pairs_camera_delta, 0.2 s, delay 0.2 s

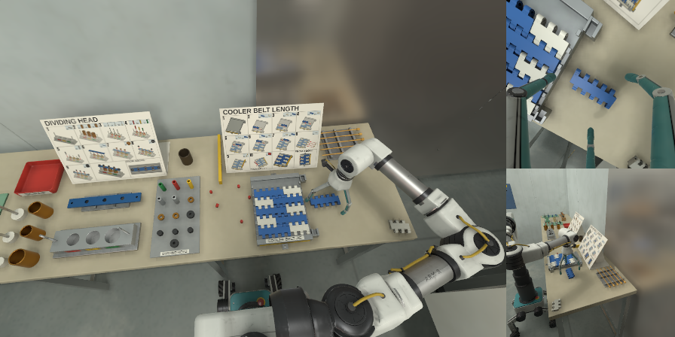R 303 118 1008, -3 49 87, 99 -12 11, 155, tips 0 -84 200, 73 42 199, -73 42 200. Base. Head -6 60. Camera 994, -1 -50 -87

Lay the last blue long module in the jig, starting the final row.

position x=+0 y=+11 z=-15 rotation rx=-4.0 ry=-21.1 rz=-34.5 grip=+1 thumb thumb_x=+0 thumb_y=+0 thumb_z=+0 index index_x=+0 index_y=+0 index_z=+0 middle middle_x=+0 middle_y=+0 middle_z=+0 | base forward=+0 left=+0 turn_left=+0.0
